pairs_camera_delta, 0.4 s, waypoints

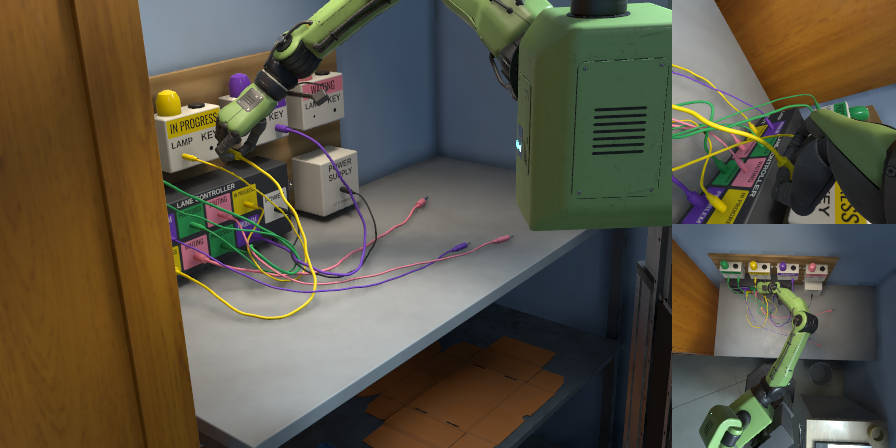R -189 -120 1502, -32 70 63, -65 33 -69, 3, tips 18 34 106, 18 58 108, 6 45 62, -10 43 56. Base. Camera 1455, -6 -93 -36

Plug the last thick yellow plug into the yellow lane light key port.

position x=-7 y=+1 z=+10 rotation rx=+3.0 ry=+1.4 rz=-2.8 grip=-3 thumb thumb_x=+0 thumb_y=+4 thumb_z=-2 index index_x=+1 index_y=-7 index_z=-4 middle middle_x=+0 middle_y=-1 middle_z=+1 ring ring_x=+0 ring_y=+0 ring_z=+0
